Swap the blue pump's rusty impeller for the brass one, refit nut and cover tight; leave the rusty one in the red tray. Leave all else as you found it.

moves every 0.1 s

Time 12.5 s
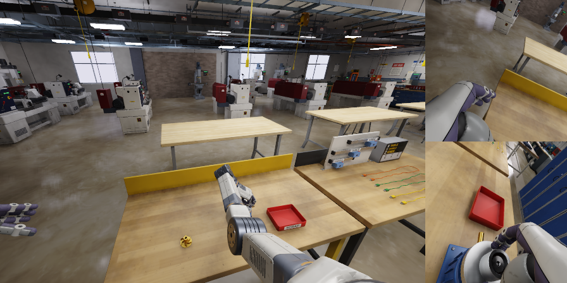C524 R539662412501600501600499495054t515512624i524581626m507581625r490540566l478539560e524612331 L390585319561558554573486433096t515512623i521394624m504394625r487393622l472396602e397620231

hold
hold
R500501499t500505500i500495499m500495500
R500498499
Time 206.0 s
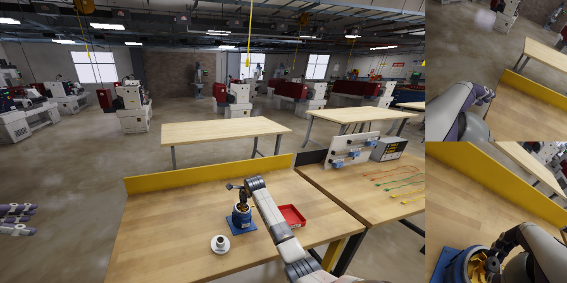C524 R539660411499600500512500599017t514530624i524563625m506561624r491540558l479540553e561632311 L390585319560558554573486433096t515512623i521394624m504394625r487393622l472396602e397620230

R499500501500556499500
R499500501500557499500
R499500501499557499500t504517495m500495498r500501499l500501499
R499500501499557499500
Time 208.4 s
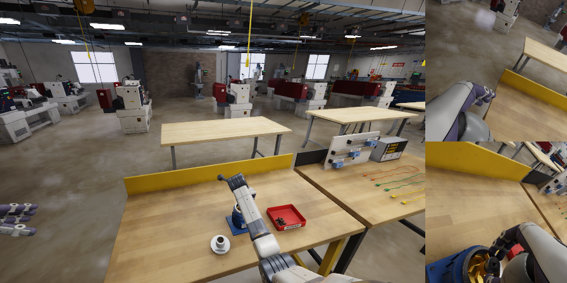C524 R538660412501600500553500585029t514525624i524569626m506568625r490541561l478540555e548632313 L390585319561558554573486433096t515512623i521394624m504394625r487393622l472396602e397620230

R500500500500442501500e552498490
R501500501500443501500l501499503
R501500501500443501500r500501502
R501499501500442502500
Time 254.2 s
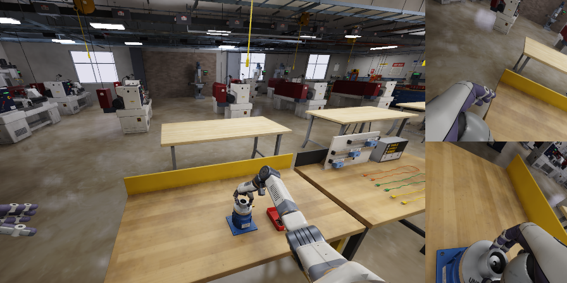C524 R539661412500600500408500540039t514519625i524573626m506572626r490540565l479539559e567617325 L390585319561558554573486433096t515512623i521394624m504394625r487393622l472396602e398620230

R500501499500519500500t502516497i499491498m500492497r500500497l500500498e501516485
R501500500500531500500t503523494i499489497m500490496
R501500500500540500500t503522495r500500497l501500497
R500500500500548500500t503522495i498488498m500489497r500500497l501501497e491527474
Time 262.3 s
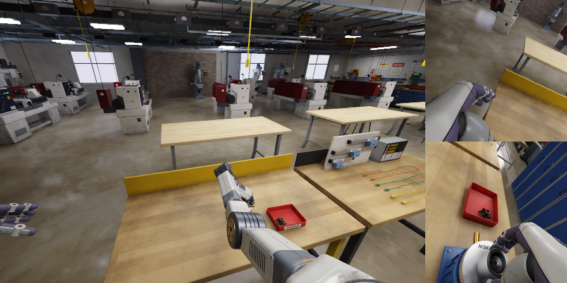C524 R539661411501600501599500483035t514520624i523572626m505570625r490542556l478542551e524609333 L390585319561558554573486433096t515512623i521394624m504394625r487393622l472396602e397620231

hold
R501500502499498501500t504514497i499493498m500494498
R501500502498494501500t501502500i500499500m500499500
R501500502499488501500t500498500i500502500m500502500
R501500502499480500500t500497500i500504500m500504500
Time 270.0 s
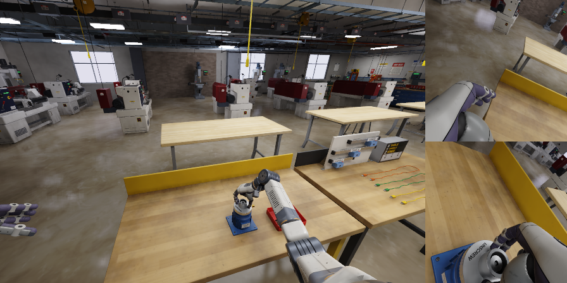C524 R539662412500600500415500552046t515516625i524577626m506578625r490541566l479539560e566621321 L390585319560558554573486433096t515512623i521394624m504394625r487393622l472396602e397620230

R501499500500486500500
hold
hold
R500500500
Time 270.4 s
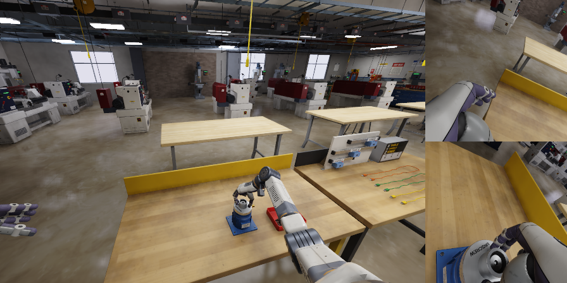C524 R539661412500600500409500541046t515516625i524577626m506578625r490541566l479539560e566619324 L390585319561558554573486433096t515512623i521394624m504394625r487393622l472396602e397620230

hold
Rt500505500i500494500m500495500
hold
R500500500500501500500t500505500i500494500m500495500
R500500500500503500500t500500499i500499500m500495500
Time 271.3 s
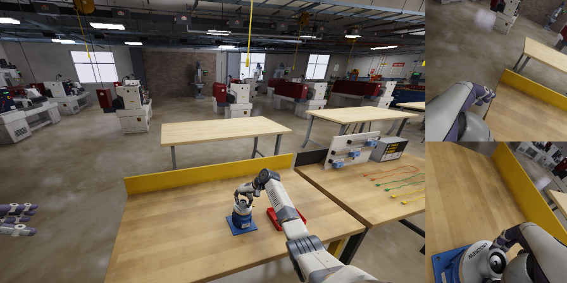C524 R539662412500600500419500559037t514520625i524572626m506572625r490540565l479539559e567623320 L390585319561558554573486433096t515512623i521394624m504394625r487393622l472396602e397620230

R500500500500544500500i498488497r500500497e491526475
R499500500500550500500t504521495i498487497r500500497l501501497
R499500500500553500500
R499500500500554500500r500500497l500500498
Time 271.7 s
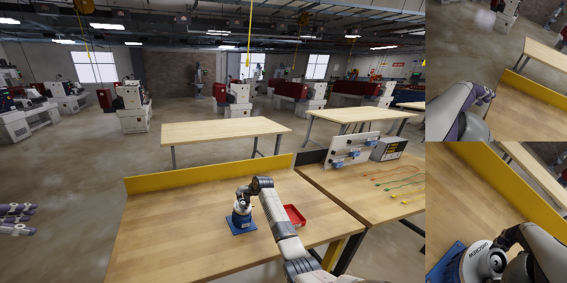C524 R539662412500600499472501596036t514521624i524572625m507572625r490540561l479540555e561632311 L390584319560558554573486433096t515512623i521394624m504394625r487393622l472396602e397620230

R499500501500554500500r500500497l500500498e456511494
R499500501500555499500
R499500501500554499500
R499500501500554499500t504522495m499491498r500501498l500501498
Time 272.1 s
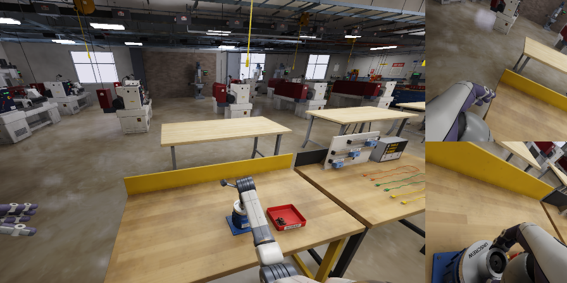C524 R539662412499600499544501590036t514520624i524572625m507571624r490540558l479540553e543634311 L390585319560558554573486433096t515512623i521394624m504394625r487393622l472396602e397620230

R499500502500554499500
R499500502500554499500
R499500502499554499500i498489498m500492498r499501499l500501499
R500500502499555499500
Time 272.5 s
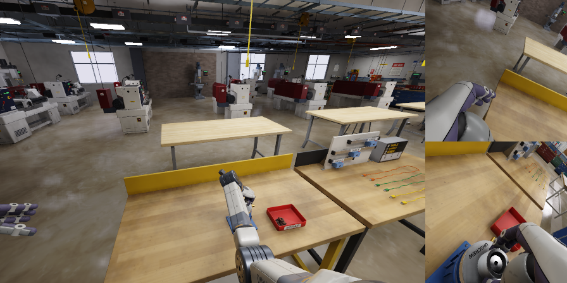C524 R539662412499600500593501537036t513520624i524571625m506571625r490541557l479541551e528625320 L390585319560558554573486433096t515512623i521394624m504394625r487393622l472396602e397620231

R500500502499548499500
R500500502500535499500t506523494r500502499
R501500502500521500500
hold
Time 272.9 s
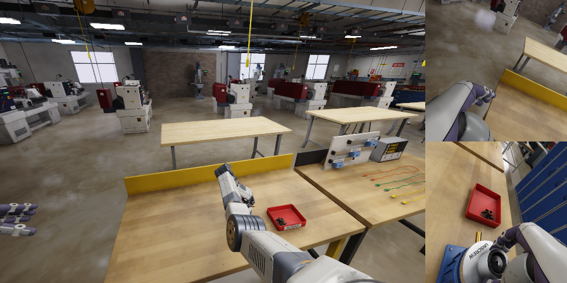C524 R539662412500600501599500486036t513520624i523572626m506572625r490543556l478541551e524610332 L390585319561558554573486433096t515512623i521394624m504394625r487393622l472396602e398620230

R501500502499503500500
hold
hold
R500501501
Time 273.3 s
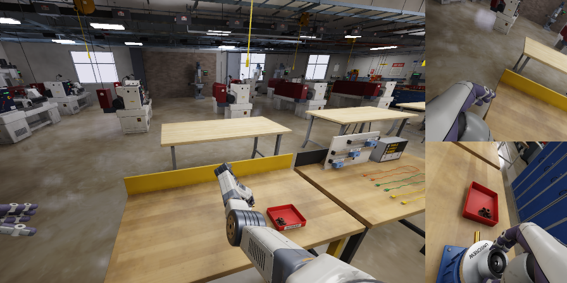C524 R539662412500600500599500484036t513520624i523572626m506572625r490543555l478541551e524608333 L390585319561558554573486433096t515512623i521394624m504394625r487393622l472396602e398620231

hold
hold
hold
R501500502500498500500t505519496i499489498m500492498
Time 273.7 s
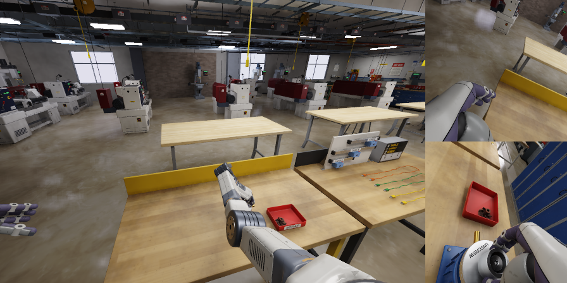C524 R538662411500600500599500484036t514521624i523572626m506572625r490543555l478541551e524608333 L390585319561558554573486433096t515512623i521394624m504394625r487393622l472396602e397620231

R501500502500495500500t502508499i500496499m500497499
R501500502500488500500t500499500i500501500m500501500
R501500503499480501500t500497500i500503500m500503500
R501501502499468500500t500496500i500505500m500505500
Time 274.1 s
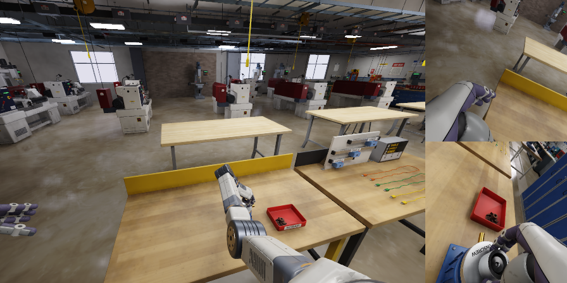C524 R539662412500600500600500498040t514518624i524573626m506573625r490543555l478541551e524614329 L390585319561558554573486433096t515512623i521394624m504394625r487393622l472396602e397620230

R500501500499459500500
R500500498500450500500
R500499499500444501500
R500500499500440500500i500501500r500498504l500500502
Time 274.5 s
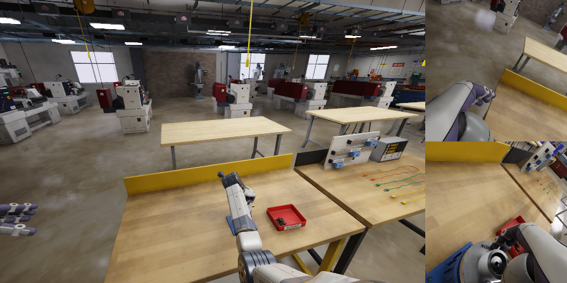C524 R539662412500600499574501567047t514515624i524577626m506577625r490543556l478541551e531629316 L390585319561558554573486433096t515512623i521394624m504394625r487393622l472396602e397620230

R500500500500439500500l500499503e545522476
R501501501500439500500t501501500i500500499m501500500r500498507l501498506
R501500501500439501500r500500504l500499503
R501499501500439501500i500499500r500500504
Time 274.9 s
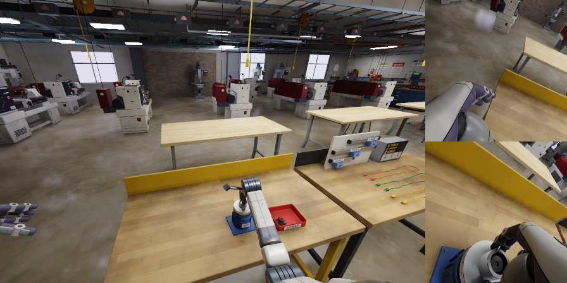C524 R539662412502600499499501600046t515516624i524577625m506577625r490541562l478540556e549635309 L390584319561558554573486433096t515512623i521394624m504394625r487393622l472396602e397620230

R501499500500440502500r500500502l500500502
R501500500500439502500r500500502
R501500501500442502500r500500502
R501499501500455502500l500500502
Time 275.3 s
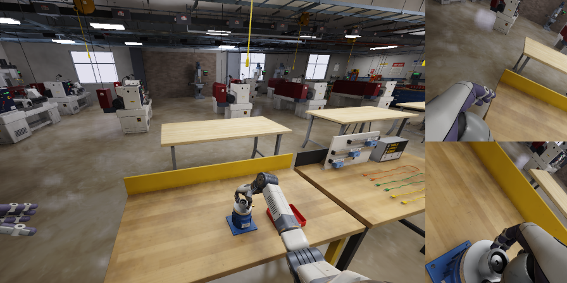C524 R539662412501600501428501569046t515516624i524577625m507577625r490541565l478540558e565627316 L390584319560558554573486433096t515512623i521394624m504394625r487393622l472396602e397620230

R501499501500471501500r500499501
R500499500500485501500r500499501
Rl501499501
hold
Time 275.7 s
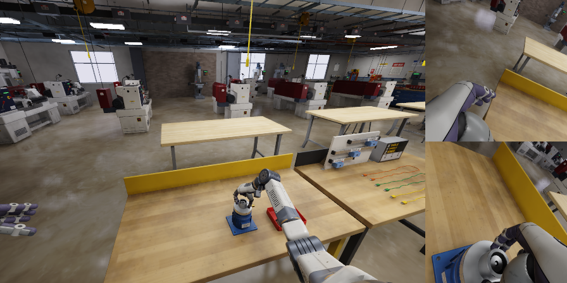C524 R539662412500600501416500554046t515516624i524577625m507577625r490540566l478539559e566622321 L390585319561558554573486433096t515512623i521394624m504394625r487393622l472396602e397620230

hold
hold
Rt500505500i500495500m500495500
R500500500499501500500
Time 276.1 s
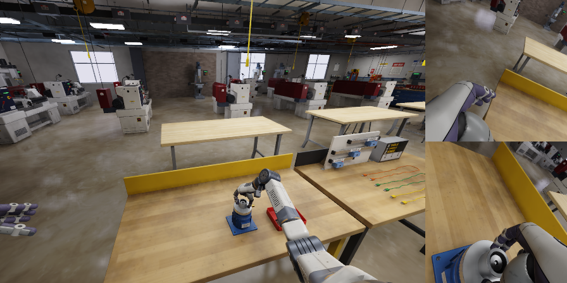C524 R539662412500600501416500554041t515518625i524575625m507575625r490540566l479539560e566622321 L390585319561558554573486433096t515512623i521394624m504394625r487393622l472396602e397620230

R500500500499502500500t500505500i500495500m500495500
R500500500500505500500t500499500i500499500m500498500
R500500500500511500500t501514497i499493498m500494498r500500499l500501499
R500500500500519500500t503528492i499486497m499487496r500500497l500500497e496513487
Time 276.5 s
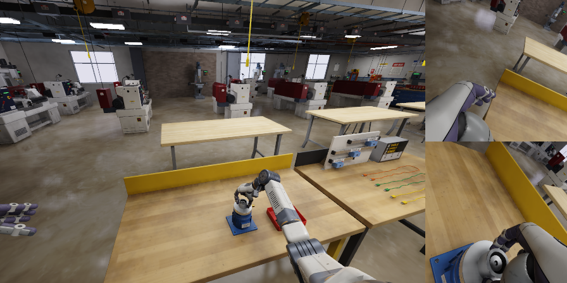C524 R539662412500600500422500563037t514520624i524573625m507572625r490540566l479539559e566623320 L390585319561558554573486433096t515512623i521394624m504394625r487393622l472396602e397620230

R500501500500531499500t505539486i498481495m499482493l501500497
R500500500500540500500t505537487r500500497l501500497
R499500500500546500500t505538486i497480494m499482493r500500497l501501497
R499500500500546500500r500500497e473519484
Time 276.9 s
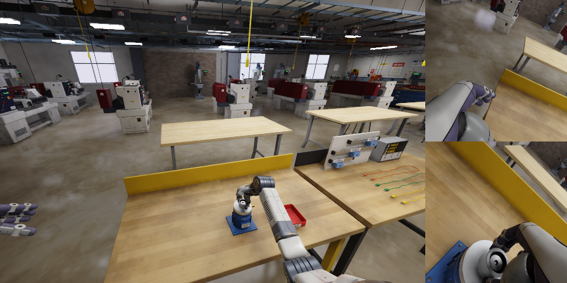C524 R539662412500600500467500594035t514522624i524572625m506571625r490540562l479540555e562631312 L390585319560558554573486433096t515512623i521394624m504394625r487393622l472396602e397620230

R499500501500538499500r500500497l500500498
R499500501500527499500r500500497l500500498
R500500501500514500500
R500500501501505500500
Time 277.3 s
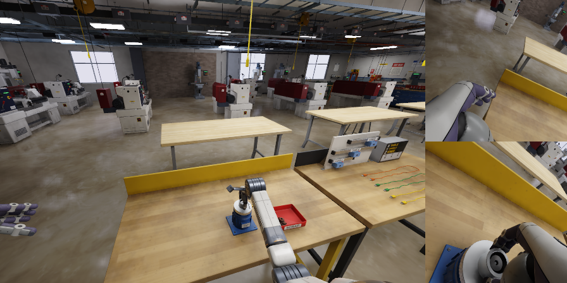C524 R539662412500600500498500600035t514521624i523572625m505571625r491540559l479540553e554635309 L390585319561558554573486433096t515512623i521394624m504394625r487393622l472396602e398620230

Ri498480495r500501498l500501498
hold
hold
R499500501499507500500r499501499l500501499
R499500501499514500500
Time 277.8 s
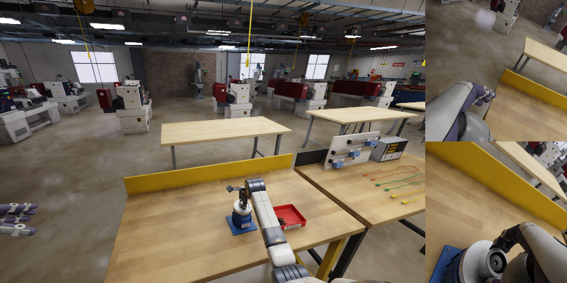C524 R539662412500600500499500600035t514521624i524572625m506571625r491541557l479541551e553635309 L390584319561558554573486433096t515512623i521394624m504394625r487393622l472396602e397620230

R499500501500518500500
R500500501500519499500r500502499
R500500501500519499500
R499500501500519500500
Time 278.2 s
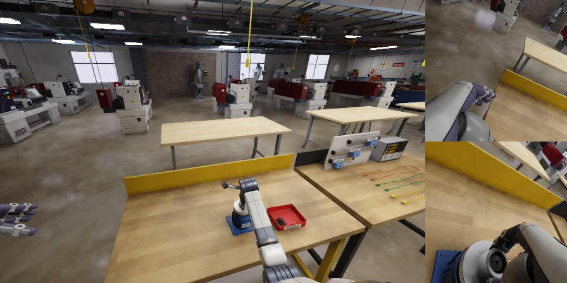C524 R539662412500600500527500596035t514521624i524571625m506571625r490543556l478542551e547635309 L390584319561558554573486433096t515512623i521394624m504394625r487393622l472396602e397620230

R500500501500518500500
R500500501500518500500
R500500501500519499500
R500500501500519499500t510538486
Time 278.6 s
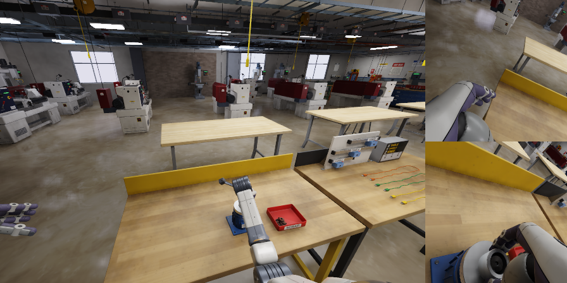C524 R539662412500600500550500587035t510521624i524571625m506571625r490543556l478542551e541634311 L390584319561558554573486433096t515512623i521394624m504394625r487393622l472396602e397620230

R501500501499519500500
R501500501500518500500
R501500501500515500500t513539485
R501500500500510499500
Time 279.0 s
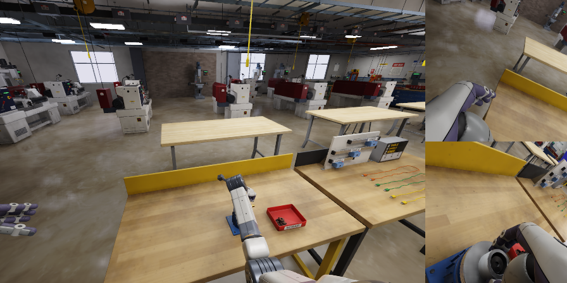C524 R539662412500600500568500573035t509521624i524570625m506571625r490543556l478542551e536632313 L390585319561558554573486433096t515512623i521394624m504394625r487393622l472396602e398620230

R501500500499508500500
R501500500500507500500t515539485
R501500500500507500500
R500500500500500500500
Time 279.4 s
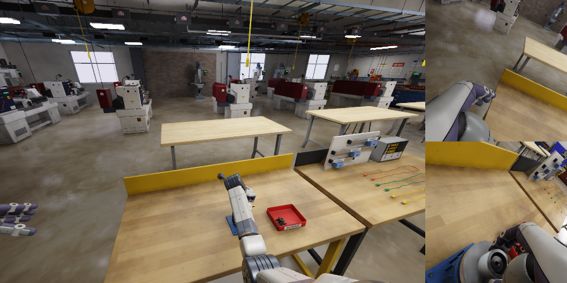C524 R539662412500600500574500567035t510521624i524570625m506571625r490543556l478542551e534631314 L390585319561558554573486433096t515512623i521394624m504394625r487393622l472396602e397620230

Rt516539485
hold
hold
hold
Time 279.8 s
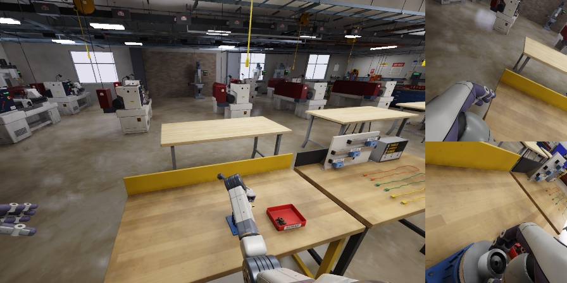C524 R539662412500600500572500569035t511521624i524570625m506571625r490543556l478542551e534632314 L390584319561558554573486433096t515512623i521394624m504394625r487393622l472396602e397620230

R500500501500505500500
R500500501500510500500t516540485i497481494
R500500501500513500500
R499500502500513500500
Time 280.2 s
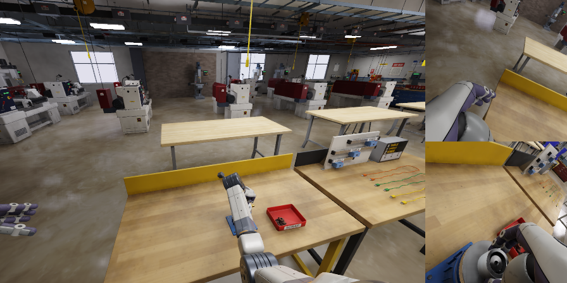C524 R539662412500600500579500561034t511521624i526570625m505570625r490543556l478542551e532630315 L390584319560558554573486433096t515512623i521394624m504394625r487393622l472396602e397620231

R499500502500510500500
Rt518540484i495480493m500484494
hold
hold
R500500500500501500500t509531490i497486496m500487496
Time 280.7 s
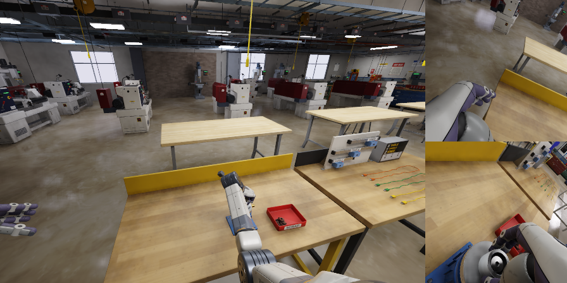C524 R539662412500600500583500556034t517521625i524570625m505570625r490543556l478542551e531629316 L390584319561558554573486433096t515512623i521394624m504394625r487393622l472396602e397620230

Rt503511498i499495499m500495499
R500500500500499500500t500499500i500501500m500501500
R500500500500497500500t500497500i500503500m500503500
R500500500500490500500t500495500i500505500m500505500
R500501500500481500500t499494500i499507500m501508500r500498504l500499503
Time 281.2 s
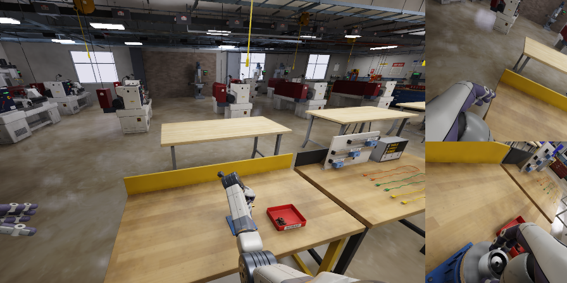C524 R538662412500600500579500561041t517517625i525573625m505574625r490543556l478542551e532630315 L390584319561558554573486433096t515512623i521394624m504394625r487393622l472396602e397620230

R500501500500467500500t499497500i499504500m501506500
R501500500500458500500t499500500m501501500r500498507l501498506
R501499500500468500500l500499503
Rt499502500m501498500r500500504
